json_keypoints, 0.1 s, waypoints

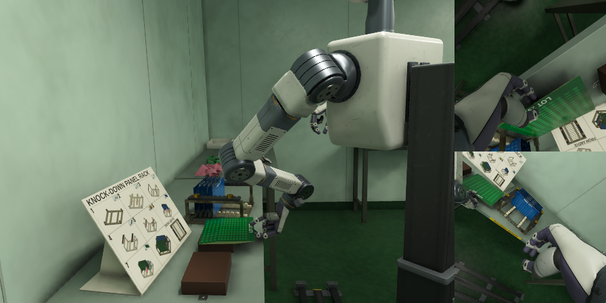R 480 -300 1174, 0 0 -100, 64 76 0, 11, tips 15 34 124, 23 60 125, 6 60 125, -10 40 66, -22 39 59. L 427 133 868, 60 77 -21, 13 16 98, 18, tips 15 -31 124, 23 -64 125, 6 -63 125, -10 -40 66, -22 -39 59. Base. Camera -451 847 1336, 81 -56 -16, -58 -82 -5
{"right": {"points": [480.0, -300.2, 1294.3, 469.8, -312.1, 1174.3, 490.0, -288.1, 1174.3], "thumb": [14.6, 33.6, 124.0], "index": [23.2, 59.8, 125.2], "middle": [6.0, 60.1, 125.2], "ring": [-9.8, 40.4, 65.8], "little": [-21.6, 38.7, 59.5]}, "left": {"points": [354.1, 41.2, 892.6, 429.0, 136.5, 886.0, 424.1, 130.4, 849.1], "thumb": [14.6, -30.8, 124.3], "index": [23.3, -63.5, 125.0], "middle": [6.0, -63.4, 125.1], "ring": [-10.0, -40.4, 65.9], "little": [-21.6, -39.1, 59.2]}, "base": [0.0, 0.0, 0.000]}

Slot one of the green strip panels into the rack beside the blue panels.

{"right": {"points": [480.1, -300.1, 1294.5, 469.5, -312.2, 1174.5, 489.9, -288.1, 1174.5], "thumb": [14.6, 33.7, 124.0], "index": [23.2, 60.1, 125.3], "middle": [6.0, 60.8, 125.3], "ring": [-9.8, 40.4, 65.4], "little": [-21.4, 38.6, 59.5]}, "left": {"points": [355.0, 40.3, 893.3, 428.4, 134.6, 878.0, 425.8, 131.3, 858.5], "thumb": [14.8, -39.9, 124.3], "index": [23.3, -55.2, 125.1], "middle": [6.0, -52.9, 125.2], "ring": [-10.2, -39.9, 65.8], "little": [-21.0, -39.3, 58.3]}}
